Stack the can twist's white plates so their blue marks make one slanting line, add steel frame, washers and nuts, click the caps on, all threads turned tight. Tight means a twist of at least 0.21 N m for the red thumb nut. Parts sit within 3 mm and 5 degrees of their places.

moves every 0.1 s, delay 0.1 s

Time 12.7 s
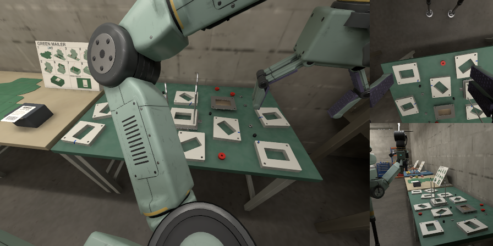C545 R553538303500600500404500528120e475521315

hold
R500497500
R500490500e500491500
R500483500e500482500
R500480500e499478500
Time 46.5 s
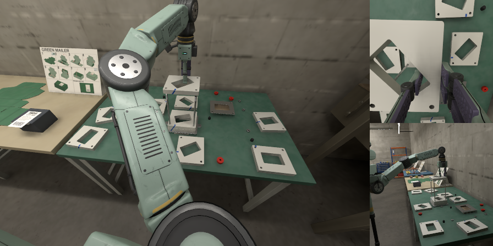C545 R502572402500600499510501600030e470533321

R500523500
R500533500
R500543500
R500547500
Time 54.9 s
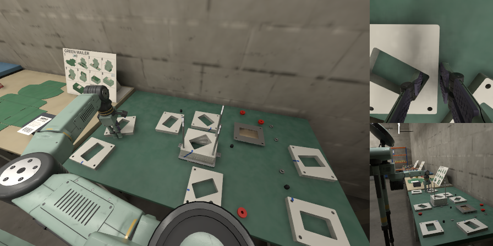C545 R411635371500600500513500401031e422570282

hold
hold
hold
R500501500
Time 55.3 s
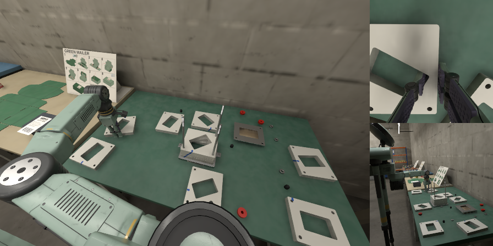C545 R411635371500600500513500401020e422570282

hold
hold
hold
hold
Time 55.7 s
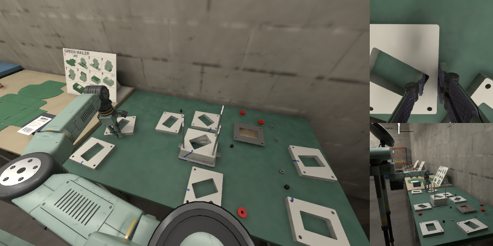C545 R411635371500600500513500401020e422570282

hold
R500497500
R500491500
R502479500500498500500
R507469500501495500500
R519462498501486500500
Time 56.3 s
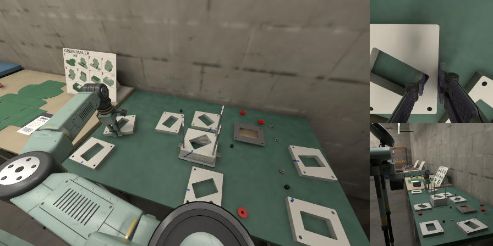C545 R412632371501600499514499401020e422568281

R531460496501476500500
R540459496500470500500
R545457496500466499500
R547457495500464499500
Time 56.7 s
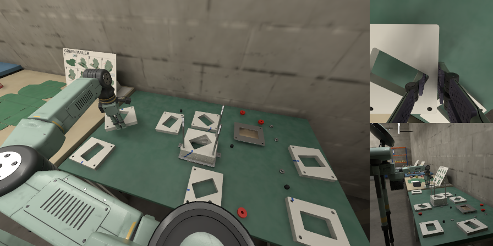C545 R423616370500600500543500410020e422558279

R547457495501464499500
R548457495501464499500
R547457495500464499500
R547458495500464500500e511480507
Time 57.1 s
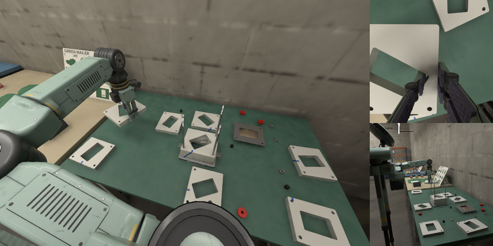C545 R443598368500600501583500444020e426546279

R548458495500464500500e508492512
R547461495500465500500e508497516
R548463495500465499500e511495519
R550466495500464499500e513493520
